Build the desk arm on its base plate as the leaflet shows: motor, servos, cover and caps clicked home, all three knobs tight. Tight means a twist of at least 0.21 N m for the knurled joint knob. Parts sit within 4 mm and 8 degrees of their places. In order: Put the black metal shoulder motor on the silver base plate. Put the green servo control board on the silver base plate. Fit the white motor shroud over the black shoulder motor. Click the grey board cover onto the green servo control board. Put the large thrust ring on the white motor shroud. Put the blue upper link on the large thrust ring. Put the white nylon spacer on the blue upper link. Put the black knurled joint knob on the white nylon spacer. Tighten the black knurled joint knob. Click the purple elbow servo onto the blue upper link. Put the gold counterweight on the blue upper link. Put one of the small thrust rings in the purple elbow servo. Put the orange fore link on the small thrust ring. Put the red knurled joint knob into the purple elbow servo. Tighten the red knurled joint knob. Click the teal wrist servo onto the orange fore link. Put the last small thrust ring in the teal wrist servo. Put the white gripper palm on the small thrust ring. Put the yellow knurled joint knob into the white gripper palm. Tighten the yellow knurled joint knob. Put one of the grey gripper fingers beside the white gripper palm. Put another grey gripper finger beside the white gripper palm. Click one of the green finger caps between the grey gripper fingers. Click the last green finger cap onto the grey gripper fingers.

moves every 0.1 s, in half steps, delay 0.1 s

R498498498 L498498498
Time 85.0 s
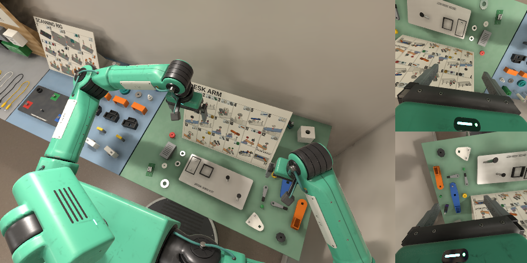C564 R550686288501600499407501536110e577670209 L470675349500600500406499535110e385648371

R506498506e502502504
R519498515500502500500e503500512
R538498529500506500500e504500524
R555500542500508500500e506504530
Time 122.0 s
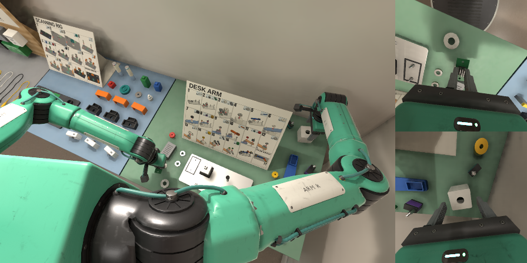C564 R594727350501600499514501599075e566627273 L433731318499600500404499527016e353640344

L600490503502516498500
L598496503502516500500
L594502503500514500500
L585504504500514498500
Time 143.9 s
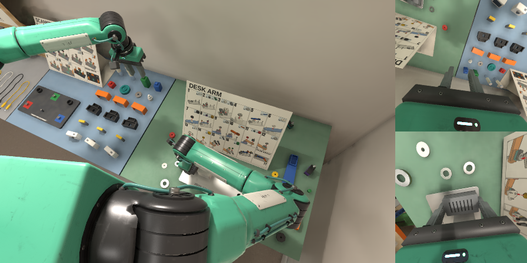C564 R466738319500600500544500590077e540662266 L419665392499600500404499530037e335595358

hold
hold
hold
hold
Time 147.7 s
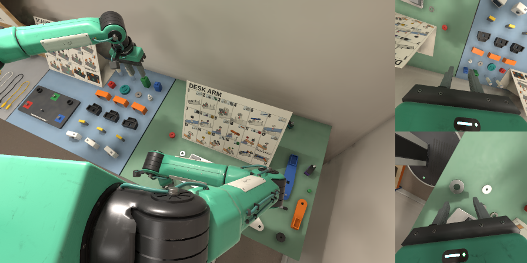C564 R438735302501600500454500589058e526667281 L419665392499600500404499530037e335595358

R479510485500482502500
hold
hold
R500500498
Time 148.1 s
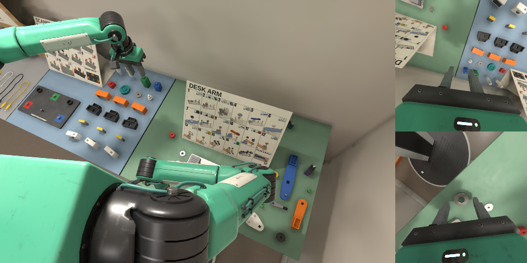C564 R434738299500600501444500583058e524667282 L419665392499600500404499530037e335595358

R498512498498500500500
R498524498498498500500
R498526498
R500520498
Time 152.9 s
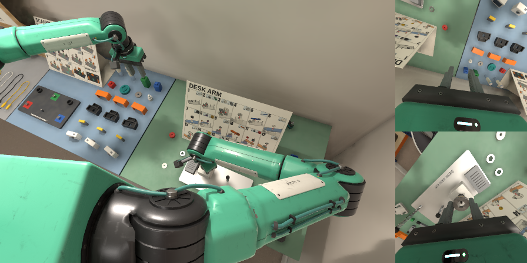C564 R482718312499600499443500582039e561636272 L419665392499600500404499530037e335595358

R498508498
R498510498
R500510498
R500510498
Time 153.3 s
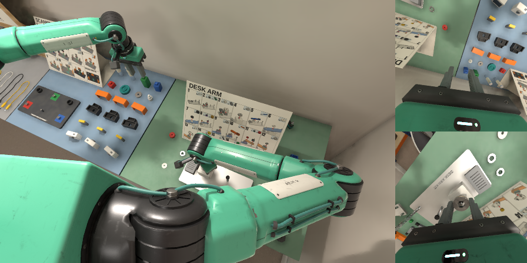C564 R482721312499600499443500582039e561637272 L419665392499600500404499530037e335595358

R498510498
R498510498
R498510498
R498508498
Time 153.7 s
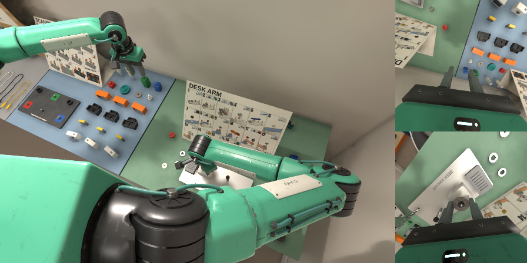C564 R482723312499600499443500582039e560638272 L419665392499600500404499530037e335595358

R498508498
R498510498
R498510498
R498508498
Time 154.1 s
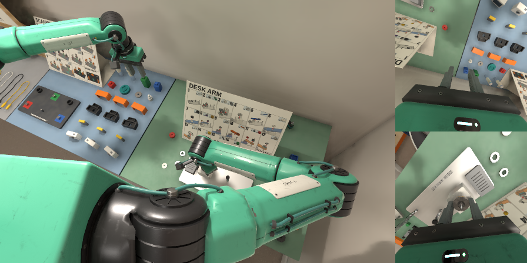C564 R482726312499600499443500582039e559639272 L419665392499600500404499530037e335595358

R498506498
hold
R500502498
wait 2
R498498498
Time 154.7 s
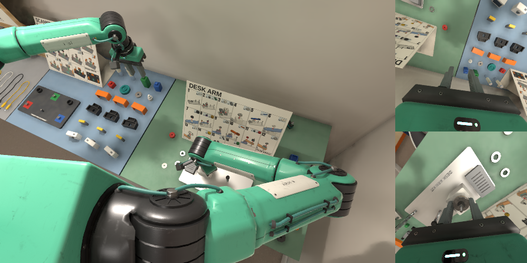C564 R481726312499600499443500582039e559639272 L419665392499600500404499530037e335595358

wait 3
R500498498500500500514
R500498498500500500509
hold
hold
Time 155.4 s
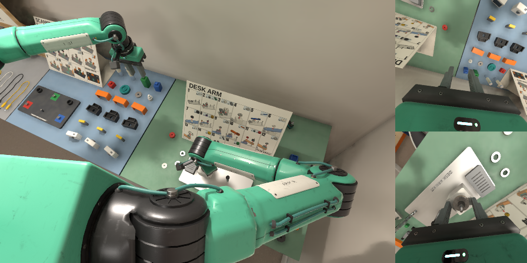C564 R482726312499600499443500582048e559639272 L419665392499600500404499530037e335595358

R498494498
R500484498
R506470498
R516454495500496500500
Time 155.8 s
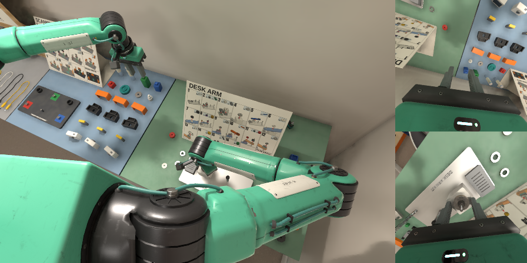C564 R482724312499600499443500582048e560638271 L419665392499600500404499530037e335595358

R532448494500492500515
R554456492500490500500
R569474489500486500500
R583494486500484500500
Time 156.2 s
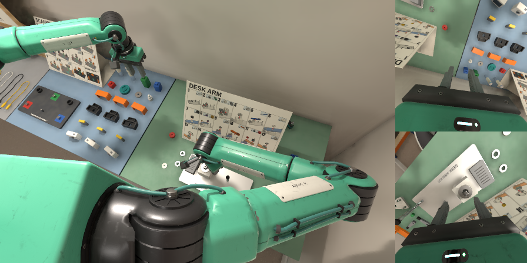C564 R491715311499600499439500579063e568627266 L419665392499600500404499530037e335595358

R591510485500482498500
R597518485500482498500
R597522487502480500500
R597522485502480500500
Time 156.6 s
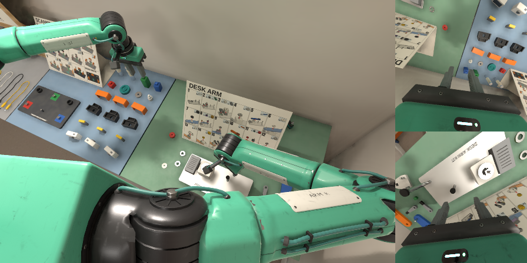C564 R510718308500600499429501570063e574615257 L419665392499600500404499530037e335595358

R599524485500480498500
R597524485500482498500
R597522485500482500500
R597522485500482500500
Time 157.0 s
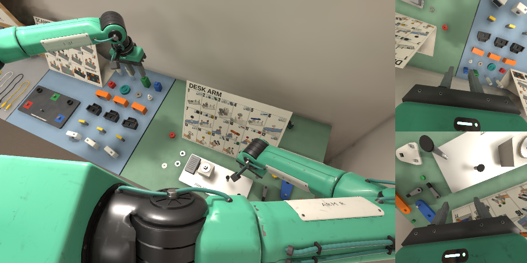C564 R531723305500600499419501559063e577607250 L419665392499600500404499530037e334595358

R595522487502480500500
R597524487502480498500
R595524485500482498500
R589524485500482498500
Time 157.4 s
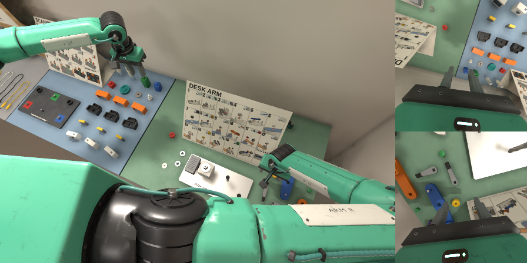C564 R552729302500600499412501547063e577603247 L419665392499600500404499530037e334595358

R577520488500484500500
R557514490500488500500
R538508493500492500500
R516504495
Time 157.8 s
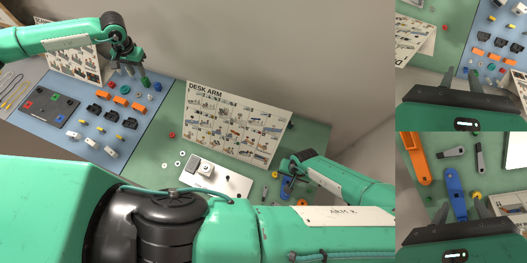C564 R567733300500600499407500538063e578603246 L419665392499600500404499530037e334595358

hold
hold
hold
hold
hold
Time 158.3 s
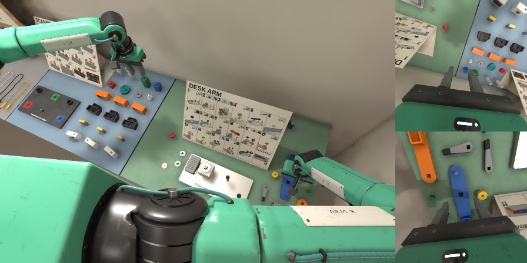C564 R568734300500600499407500537063e578603246 L419665392499600500404499530037e334595358

R496496500
hold
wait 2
R496520498
R496542500502500498500
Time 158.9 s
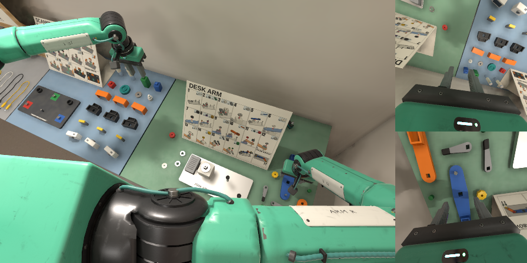C564 R568734300500600499407501537063e577604247 L419665392499600500404499530037e334595358

R498548500e492536527
R500536498
R500518500
hold
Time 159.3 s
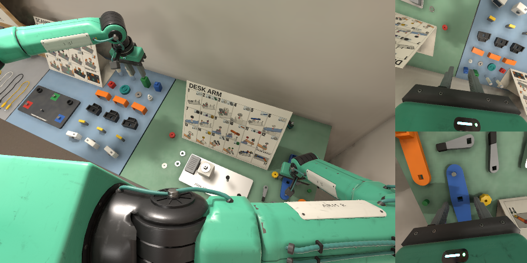C564 R568743300501600499407501537063e576609251 L419665392499600500404499530037e334595358

hold
R498496498500500500460
R498496498500500500460
R498498498500500500460
